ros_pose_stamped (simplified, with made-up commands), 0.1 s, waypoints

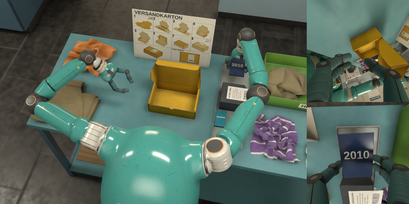R 667 -289 897, 1 1 -100, 2 -100 -1, 69, tips 0 -45 145, 12 41 146, -12 41 146. L 411 213 967, -1 -71 -71, 86 -36 35, 29, tips 0 24 145, 12 -23 146, -12 -23 146. Base. Camera -466 -176 2287, 52 16 -84, 22 -97 -5
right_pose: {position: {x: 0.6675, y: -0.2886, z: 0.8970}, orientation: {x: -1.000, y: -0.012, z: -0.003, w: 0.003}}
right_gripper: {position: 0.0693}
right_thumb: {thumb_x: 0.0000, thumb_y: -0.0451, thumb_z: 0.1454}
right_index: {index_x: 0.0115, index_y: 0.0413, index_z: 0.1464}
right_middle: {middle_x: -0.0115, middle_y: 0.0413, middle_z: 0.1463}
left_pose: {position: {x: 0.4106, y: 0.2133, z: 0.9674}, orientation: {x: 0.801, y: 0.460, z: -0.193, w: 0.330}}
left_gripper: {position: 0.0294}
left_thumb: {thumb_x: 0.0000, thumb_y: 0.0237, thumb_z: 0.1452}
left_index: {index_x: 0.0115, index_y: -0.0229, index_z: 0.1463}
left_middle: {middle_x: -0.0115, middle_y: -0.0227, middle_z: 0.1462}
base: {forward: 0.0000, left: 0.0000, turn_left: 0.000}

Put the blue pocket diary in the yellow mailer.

right_pose: {position: {x: 0.5892, y: -0.2924, z: 0.9226}, orientation: {x: -1.000, y: -0.011, z: -0.002, w: 0.005}}
right_gripper: {position: 0.0544}
right_thumb: {thumb_x: 0.0000, thumb_y: -0.0252, thumb_z: 0.1426}
right_index: {index_x: 0.0115, index_y: 0.0240, index_z: 0.1443}
right_middle: {middle_x: -0.0115, middle_y: 0.0247, middle_z: 0.1442}
left_pose: {position: {x: 0.4105, y: 0.2133, z: 0.9672}, orientation: {x: 0.799, y: 0.464, z: -0.192, w: 0.330}}
left_thumb: {thumb_x: 0.0000, thumb_y: 0.0233, thumb_z: 0.1451}
left_index: {index_x: 0.0115, index_y: -0.0222, index_z: 0.1462}
left_middle: {middle_x: -0.0115, middle_y: -0.0221, middle_z: 0.1461}
base: {forward: -0.0002, left: 0.0001, turn_left: 0.000}
